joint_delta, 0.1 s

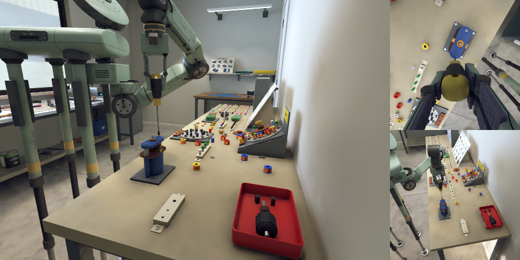R joints -6 116 50 107 50 115 -35, 407 -280 291, 0 0 -100, -100 -9 0, 31. Torso joints 617. Base. Camera 509 -975 331, 3 96 -26, 100 -3 1

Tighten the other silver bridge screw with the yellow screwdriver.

R503490501504502503790491 B500500500
